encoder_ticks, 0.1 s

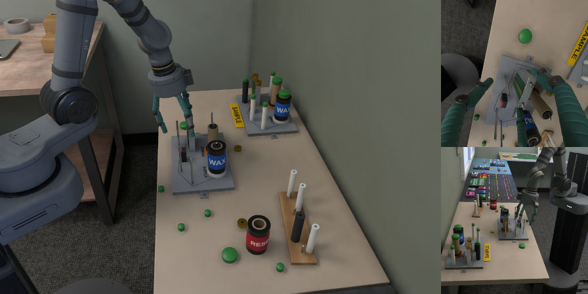R joints -17 15 14 134 -21 28 72, 514 24 91, 16 -10 -98, 89 44 10, 99. Torso joints 711. Base. Camera 11 -723 718, 52 58 -62, 75 -66 0
1857,2220,2204,3572,1806,2365,2863,99,711,0,0,2048

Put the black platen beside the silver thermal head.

1862,2213,2187,3565,1810,2392,2846,99,711,0,0,2048
